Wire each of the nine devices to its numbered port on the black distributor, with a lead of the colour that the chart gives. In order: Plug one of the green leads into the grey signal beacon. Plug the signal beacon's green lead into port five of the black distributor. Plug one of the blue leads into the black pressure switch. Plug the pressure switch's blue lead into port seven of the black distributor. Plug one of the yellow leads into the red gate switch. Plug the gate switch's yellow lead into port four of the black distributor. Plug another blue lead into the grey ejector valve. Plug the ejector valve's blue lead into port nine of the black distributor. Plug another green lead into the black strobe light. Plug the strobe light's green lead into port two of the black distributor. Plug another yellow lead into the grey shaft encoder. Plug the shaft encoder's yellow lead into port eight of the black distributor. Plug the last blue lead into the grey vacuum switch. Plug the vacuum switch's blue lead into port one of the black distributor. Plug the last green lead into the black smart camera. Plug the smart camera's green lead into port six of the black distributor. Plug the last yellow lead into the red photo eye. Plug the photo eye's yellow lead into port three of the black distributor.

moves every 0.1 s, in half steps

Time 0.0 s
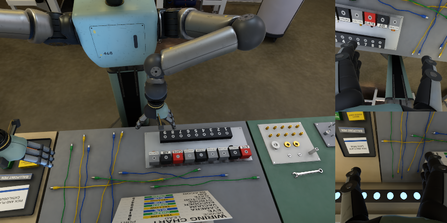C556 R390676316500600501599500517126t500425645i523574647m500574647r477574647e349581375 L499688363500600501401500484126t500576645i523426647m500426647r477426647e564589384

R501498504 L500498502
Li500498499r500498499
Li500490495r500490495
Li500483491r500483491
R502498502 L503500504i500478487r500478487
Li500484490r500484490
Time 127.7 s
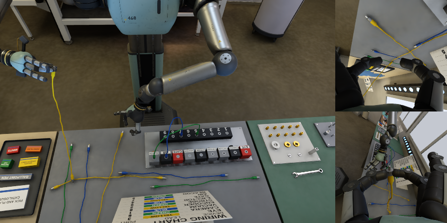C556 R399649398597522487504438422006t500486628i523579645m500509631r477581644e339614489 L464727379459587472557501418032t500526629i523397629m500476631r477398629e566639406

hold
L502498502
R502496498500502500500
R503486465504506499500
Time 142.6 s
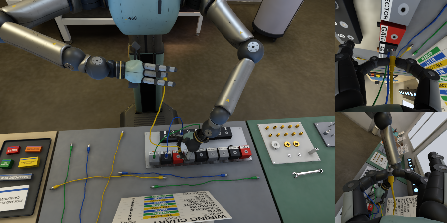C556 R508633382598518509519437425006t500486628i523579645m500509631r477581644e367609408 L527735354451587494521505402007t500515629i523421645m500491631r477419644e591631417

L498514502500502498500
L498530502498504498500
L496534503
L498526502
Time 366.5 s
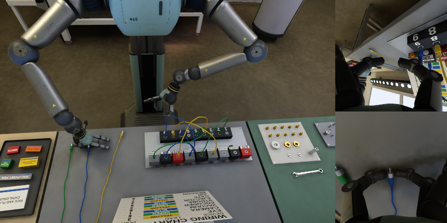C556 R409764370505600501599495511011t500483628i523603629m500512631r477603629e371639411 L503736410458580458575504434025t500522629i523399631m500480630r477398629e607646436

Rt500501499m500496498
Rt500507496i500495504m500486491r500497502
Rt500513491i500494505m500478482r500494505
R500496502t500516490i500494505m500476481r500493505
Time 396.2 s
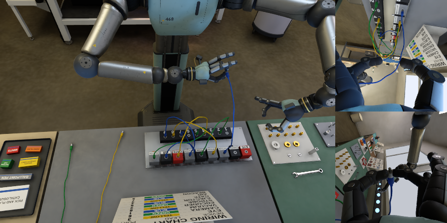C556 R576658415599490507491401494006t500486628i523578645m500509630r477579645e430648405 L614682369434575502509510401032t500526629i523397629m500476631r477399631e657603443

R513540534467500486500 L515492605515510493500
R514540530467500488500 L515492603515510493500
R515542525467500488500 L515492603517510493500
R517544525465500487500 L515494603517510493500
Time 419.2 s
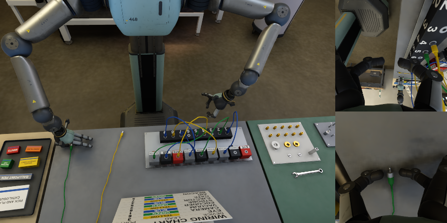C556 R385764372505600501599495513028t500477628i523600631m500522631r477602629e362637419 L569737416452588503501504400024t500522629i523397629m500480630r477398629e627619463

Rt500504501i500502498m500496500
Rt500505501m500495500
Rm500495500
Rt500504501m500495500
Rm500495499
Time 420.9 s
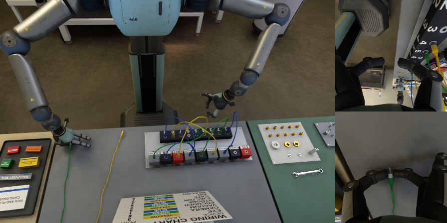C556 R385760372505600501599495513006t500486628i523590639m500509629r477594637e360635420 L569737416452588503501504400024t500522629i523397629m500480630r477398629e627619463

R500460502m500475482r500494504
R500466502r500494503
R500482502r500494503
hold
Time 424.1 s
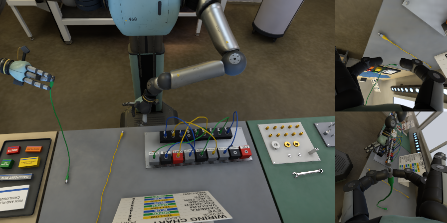C556 R395658396594533494518434427006t500486628i523588641m500509630r477578645e338610479 L471728391457587475552501414032t500525629i523397629m500476630r477398629e574640408

R501440514511516475500 L463494416498486500500e445496479
R502460510507512482500 L474494444498490500500
R501484506 L492496479
R503494504
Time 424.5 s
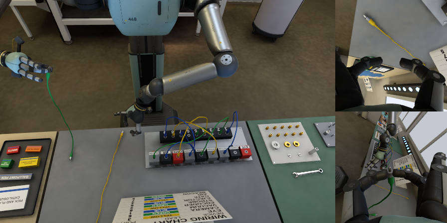C556 R395649398597522487504437422006t500486628i523588641m500509630r477578645e339613488 L465727378459587471558500418032t500525629i523397629m500476630r477398629e567639405

hold
L503498504500500500500
hold
hold
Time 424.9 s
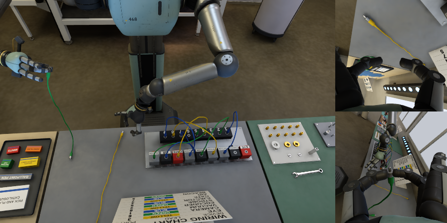C556 R395649398597522487503437422006t500486628i523588641m500509630r477578645e339613488 L465727378459587471558500418032t500525629i523397629m500476630r477398629e567639405

R503500504
hold
hold
hold
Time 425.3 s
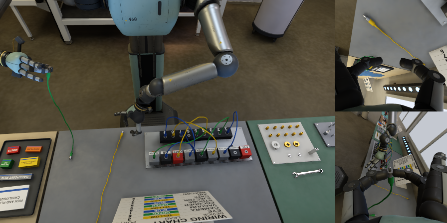C556 R395649398597522487503437422006t500486628i523588641m500509630r477578645e339613488 L465727378459587471558500418032t500525629i523397629m500476630r477398629e567639405

hold
hold
hold
hold
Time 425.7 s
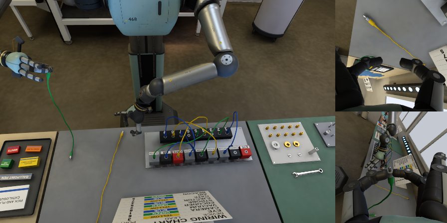C556 R395649398597522487503437422006t500486628i523588641m500509630r477578645e339613488 L465727378459587471558500418032t500525629i523397629m500476630r477398629e567639405

hold
hold
hold
hold
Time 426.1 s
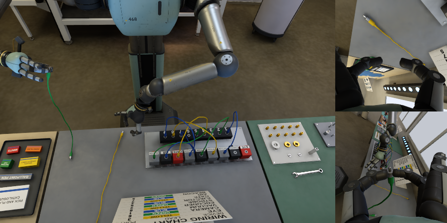C556 R395649398597522487504437422006t500486628i523588641m500509630r477578645e339613488 L465727378459587471558500418032t500525629i523397629m500476630r477398629e567639405

hold
hold
hold
hold
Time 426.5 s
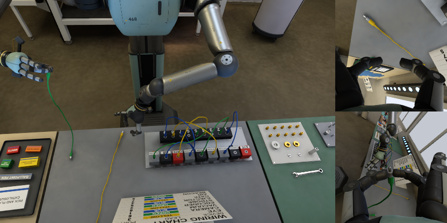C556 R395649398597522487504437422006t500486628i523588641m500509630r477578645e339613488 L465727378459587471558500418032t500525629i523397629m500476630r477398629e567639405

hold
hold
R504480469508508500500
R507464435516518499500
R510458420518522496500
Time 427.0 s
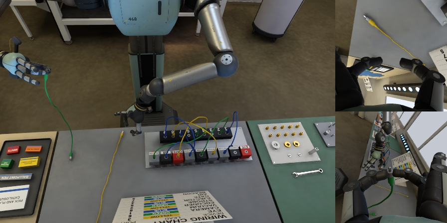C556 R396646391596522482499442419006t500486628i523588641m500509630r477578645e339615485 L465727378459587471558500418032t500525629i523397629m500476630r477398629e567639405

R508460421518522496500
R508460421518522496500
R508460421518522496500
R509460423518522496500
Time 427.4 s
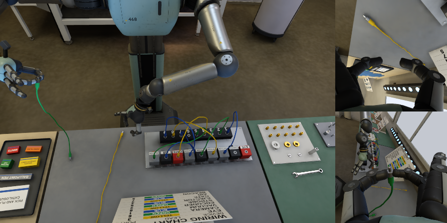C556 R397638373593523471484454413006t500486628i523588641m500509630r477578645e338616477 L465727378459587471558500418032t500525629i523397629m500476630r477398629e567639405

R509458423518522496500
R508458427518520496500
R510458437514518497500
R507460462508512498500
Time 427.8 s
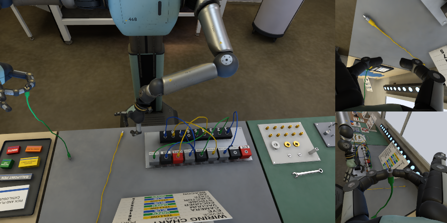C556 R399630356589526462471466411006t500486628i523588641m500509630r477578645e338613467 L465727378459587471558500418032t500525629i523397629m500476630r477398629e567639405

R504460487
R500460502500502500500 L501498504
R507462505
R534476507500492500500
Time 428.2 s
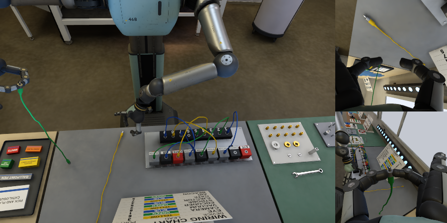C556 R399622354588526460469467411006t500486628i523588641m500509630r477578645e338612465 L465727378459587471558500418032t500525629i523397629m500476630r477398629e567639405

R561492510500484500500
R574498512500480500500
R574498514500480500500
R572498514500480500500
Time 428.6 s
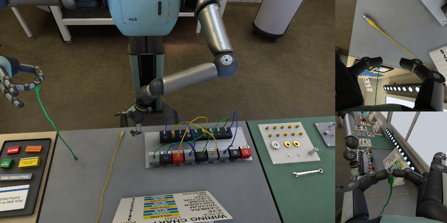C556 R413621356592526472481468407006t500486628i523588641m500509630r477578645e339610459 L465727378459587471558500418032t500525629i523397629m500476630r477398629e567639405

R573496516498480500500
R575498516498480500500
R574498514500480500500
R576498511500480500500e515476452
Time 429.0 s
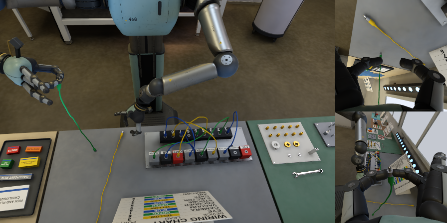C556 R429621359595526486496467406006t500486628i523588641m500509630r477578645e341607450 L465727378459587471558500418032t500525629i523397629m500476630r477398629e566639405

R574498512500482500500e517476454
R572496514500480500500e518480449
R572500514500480500500e521490445
R572498514500482498500e526488446
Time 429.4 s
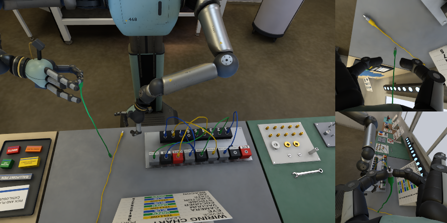C556 R444621362596527501510467406006t500486628i523588641m500509630r477578645e345603440 L465727378459587471558500418032t500525629i523397629m500476630r477398629e566639405

R570502512500482500500
R542512508
R515524505500496500500 L500502500
R501528506 L489518488498496500500
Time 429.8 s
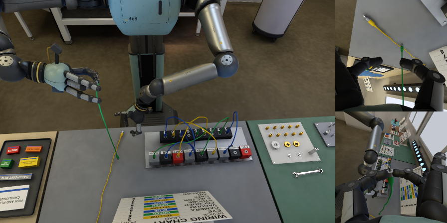C556 R454624363596526509518468407006t500486628i523588641m500509630r477578645e348602433 L465728378459587471558500418032t500525629i523397629m500476630r477398629e566639405

R501528506 L478536474498492500500
R510516510 L475546468498490502500
R522504516 L475546466498490502500
R529496523 L477544468498490502500
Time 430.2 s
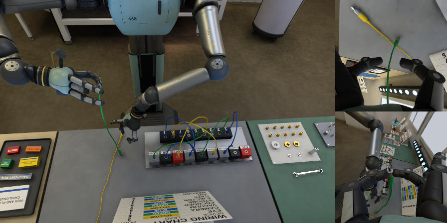C556 R455628365596526509518468407006t500486628i523588641m500509630r477578645e348603433 L459737371460586468563500422032t500525629i523397629m500476630r477398629e558645405

R527494523 L478544470498490502500
R517496515 L478546472498492500500
L478542474498492500500
L481540477498490502500
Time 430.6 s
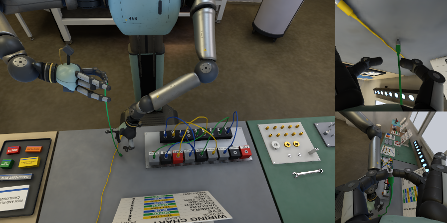C556 R459627367596526509518468407006t500486628i523588641m500509630r477578645e348603433 L454747364462585465568500427032t500525629i523397629m500476630r477398629e549651407

L484538483498492502500
L492522491498496500500
L498506500498498500500
L502496502
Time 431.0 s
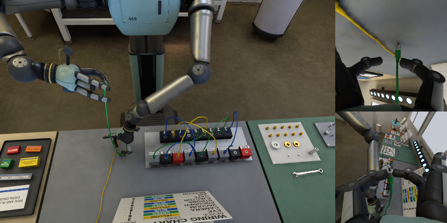C556 R459628367596526509518468407006t500486628i523588641m500509630r477578645e348603433 L452753361463585462571500429032t500525629i523397629m500476630r477398629e544654409

hold
hold
R501498504
L500498502
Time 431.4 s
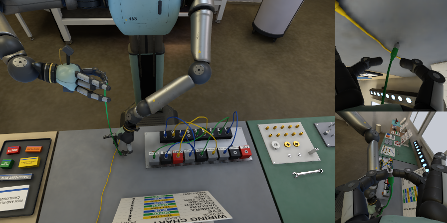C556 R459628367596526509518468407006t500486628i523588641m500509630r477578645e348604433 L452752361463585462571500429032t500525629i523397629m500476630r477398629e544654409

hold
hold
hold
hold
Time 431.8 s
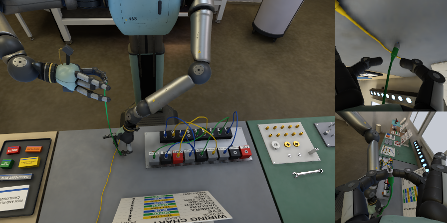C556 R459627368596526509518468407006t500486628i523588641m500509630r477578645e348604433 L452752361463585462571500429032t500525629i523397629m500476630r477398629e544654409

hold
hold
hold
hold
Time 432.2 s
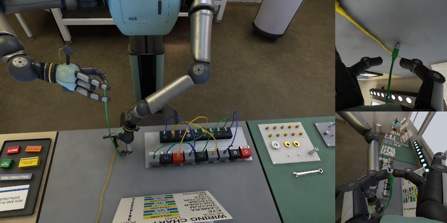C556 R459627367596526509518468407006t500486628i523588641m500509630r477578645e348604433 L452752361463585462571500429032t500525629i523397629m500476630r477398629e544654409

L509510494499510494500
L514524489499520486500
L502528487499524484500
L487524488498520488500
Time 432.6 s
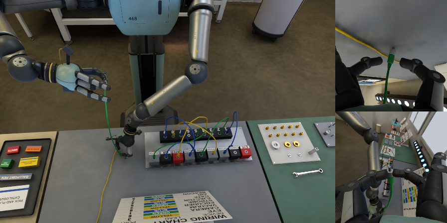C556 R459627367596526509518468407006t500486628i523588641m500509630r477578645e348604433 L453757359465587466562494422032t500525629i523397629m500476630r477398629e539653408

L489514494498512492500
hold
hold
L502496502t500496500m500502500
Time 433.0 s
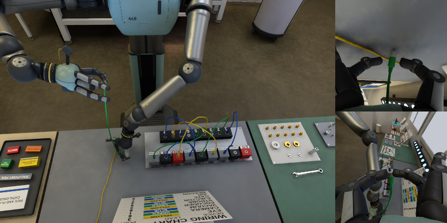C556 R459628367596526509518468407006t500486628i523588641m500509630r477578645e348603433 L451759358467588467557491418032t500525629i523397629m500476630r477398629e534653409

Lt500493500m500505500
hold
Lt500496500m500505500
Lt500498500m500505500
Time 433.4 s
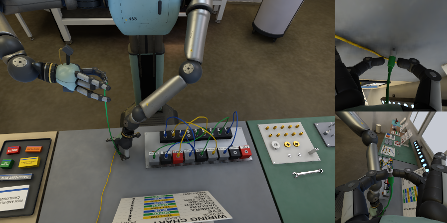C556 R459628367596526509518468407006t500486628i523588641m500509630r477578645e348604433 L451759358467588467557492418021t500520629i523397629m500481630r477398629e534653409

Lt500498500m500505500
Lt500498500m500505500
Lt500497500m500505500
Lt500496500m500505500
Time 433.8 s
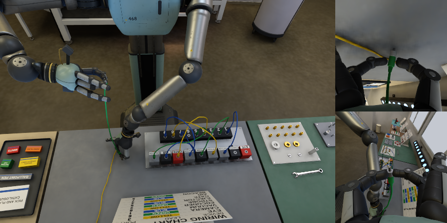C556 R459627367596526509518468407006t500486628i523588641m500509630r477578645e348604433 L451759358467588467557492419014t500518629i523397629m500486630r477398629e534653409

Lt500496500m500505500
Lt500496500m500505500
Lt500495496i500502502m500509494r500502502
Lt500489492i500505505m500519487r500504504
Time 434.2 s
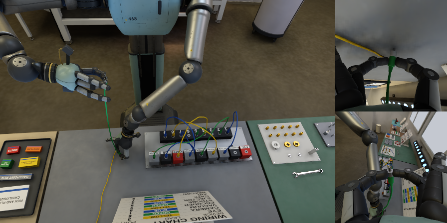C556 R459627367596526509518468407006t500486628i523588641m500509630r477578645e348604433 L451759358467588467557492419009t500516630i523397629m500489631r477398629e534653409

Lt500484488i500506505m500525479r500506505
Li500507505m500524482r500506505
Lt500483489i500506505m500525482r500506505
Li500506505r500506505
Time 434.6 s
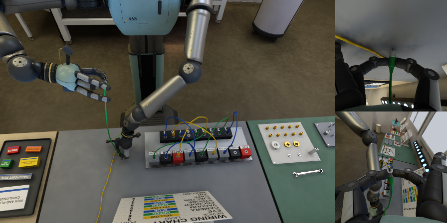C556 R459627367596526509518468407006t500486628i523588641m500509630r477578645e348604433 L451759358466588467557492418007t500515629i523403634m500490629r477404635e534653409

Li500507505r500507505
hold
hold
Lt500483488i500507504r500504502
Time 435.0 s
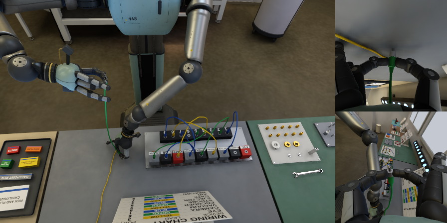C556 R459627368596526509518468407006t500486628i523588641m500509630r477578645e348603433 L451759358466588468557492418007t500515629i523406636m500490630r477411640e534653409

R502494502 L504494499r500505503
R498476500500502498500 L504460497498502500500
R496458499499502496500 L503424493498504502500i500507504r500505503e529458472
R494448501499502496500e497492507 L503406493498504502500i500507504e532446469
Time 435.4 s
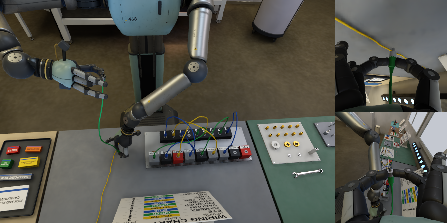C556 R458622367597524508516467407006t500486628i523588641m500509630r477578645e348604434 L451748357465588468556492418007t500515629i523413640m500490630r477416643e538649406

R492446500499502496500e497488507 L501406496500506502500i500507504r500502501e525448474
R492446500499502494500 L501406494501506504500i500507504e527450480
R492448500501502494500 L503408493501504504500
R494448499501502496500 L501406494500506502500
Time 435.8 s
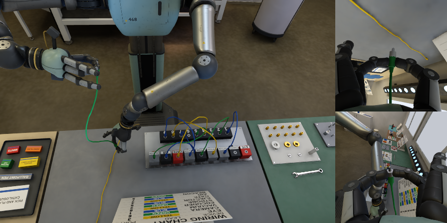C556 R456610366598521507513467407006t500486628i523588641m500509630r477578645e347602436 L452728355462587469553493416007t500515629i523421645m500490630r477418644e545638401

R494446499499502496500 L502404491500506502500i500502501r500501500
R494448499499502494500 L503408493500504502500
R492446500501502494500 L503406493500504502500
R492448500501502496500 L501408494501506504500i500501500r500503501e513448491
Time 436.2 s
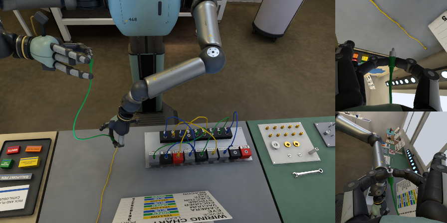C556 R454599365598517505511466406006t500486628i523588641m500509630r477578645e347601436 L451708353459586471550494414007t500515629i523422645m500490630r477419644e549627398

R492448500499502496500 L502404491499506504500
R494448499499502494500 L503406493498506502500
R496450501 L503414495500504502500
R498468500499502496500 L502444498
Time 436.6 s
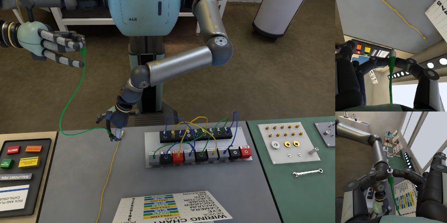C556 R452589364599514504509466406006t500486628i523588641m500509630r477578645e347600436 L452689351456585472547495412007t500515629i523423645m500490630r477421645e552616397

R500488502500500498500 L502480500
hold
hold
hold
